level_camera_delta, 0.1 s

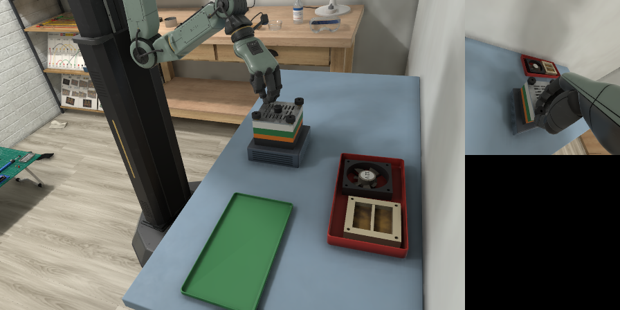R 42 471 903, 0 100 1, 47 0 -88, 15, tips 19 38 148, 31 73 150, 8 72 149, -13 50 69. Camera 623, -7 60 80, 99 12 0

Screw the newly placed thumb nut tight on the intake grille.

R501500500500532501486t501506499i499496499m500498499r500501500
